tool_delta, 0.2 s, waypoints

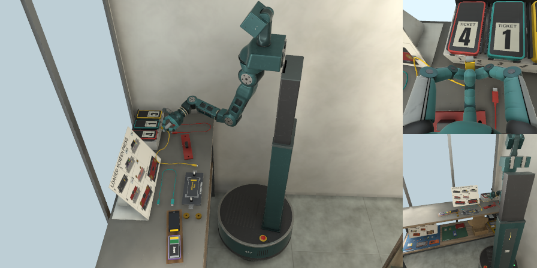R -296 1559 1667, -67 73 -14, 29 44 85, 14, tips 0 -13 136, 14 8 136, 14 -8 124. Base. Camera 1646, -3 69 72, 100 5 0

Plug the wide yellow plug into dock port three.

R489536510486490502486t501512491i480495488m500500500 B500500499
